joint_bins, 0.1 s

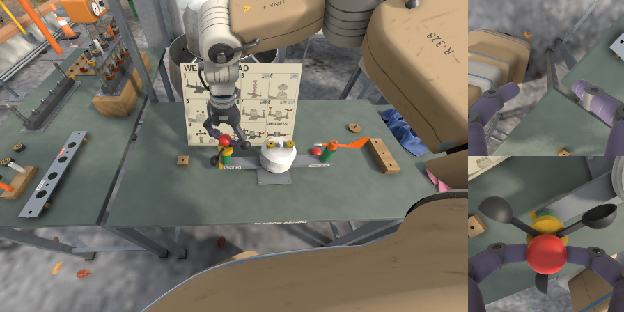R joints 108 7 -119 80 -67 22 -57, 438 -138 165, 0 0 -100, -76 -64 0, 28, tips 0 -22 129, 0 23 129. L joints 141 59 -133 117 -81 22 -19, 322 409 253, 0 0 -100, 94 34 0, 56, tips 0 37 146, 0 -36 146. Torso joints 599. Base. Camera 85 -25 599, 55 -22 -81, -37 -93 0

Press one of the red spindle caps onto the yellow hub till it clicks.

130 113 125 134 119 112 145 27 128 128 128 128 128 128 128 128 128 128 128 128 128 115 128 128 128 128 128 128 128 128 128 128
